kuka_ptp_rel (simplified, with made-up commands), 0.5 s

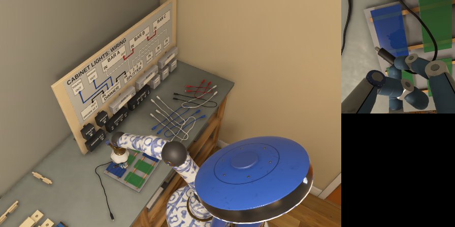R joints -36 20 -33 104 14 50 126, 524 70 101, 16 1 -99, -61 -79 -10, 12, tips 0 28 101, 7 -1 143, -7 -1 142. Torso joints 478. Base. Camera -104 542 1360, 36 -55 -76, -84 -54 0

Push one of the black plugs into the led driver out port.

PTP_REL {A1 1.37, A2 1.29, A3 -4.97, A4 5.27, A5 10.38, A6 -16.18, A7 19.78}
GRIP(14.9)
